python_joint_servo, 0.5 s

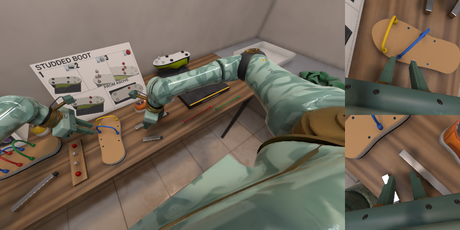R joints 86 44 -96 117 85 -70 43, 465 -109 878, 23 31 -92, 81 -59 1, 30. L joints 76 31 -74 77 116 -85 -27, 565 108 882, -1 -46 -89, -100 3 0, 30. Torso joints 300. Base. Camera 144 -41 1329, 52 -33 -79, -54 -84 0
right.servo_j([1.506, 0.770, -1.678, 2.036, 1.491, -1.228, 0.743])
right.gripper.move(0.030)
left.servo_j([1.335, 0.544, -1.292, 1.341, 2.033, -1.489, -0.479])
left.gripper.move(0.030)
torso.move(0.300)
base.move(0.000, 0.000, 0.000)

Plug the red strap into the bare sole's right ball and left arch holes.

right.servo_j([1.708, 0.870, -1.862, 1.975, 1.946, -1.752, 0.316])
left.servo_j([1.384, 0.709, -1.352, 1.688, 1.872, -1.408, 0.018])
